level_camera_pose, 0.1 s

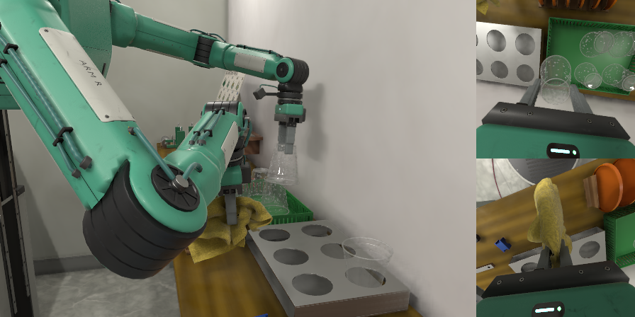R -13 305 749, 7 99 10, -8 -10 99, 14. L 130 219 1026, -7 99 -12, -17 10 98, 58. Base. Camera 452, 0 23 97, 100 0 0
R497576437507599510492490599014 L533555507493599488483510598058 B500500500

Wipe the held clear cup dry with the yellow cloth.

R496572439514597522500478597008 L528554506484596476480521596056
